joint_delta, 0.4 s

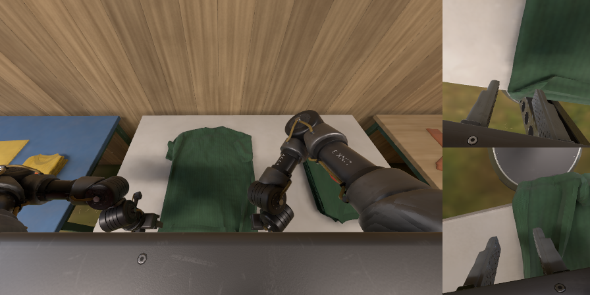R joints 71 4 -135 137 -70 -47 42, 206 -163 68, 0 0 -100, 0 100 0, 44. L joints 50 55 -104 139 -64 -48 -18, 207 277 68, 0 -12 -99, 0 -99 12, 44. Torso joints 865. Base. Head 0 55. Camera 121 1 750, 57 0 -82, 0 -100 0

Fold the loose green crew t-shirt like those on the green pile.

R444551532417526493369500 L491411467428444464580500 B500500500
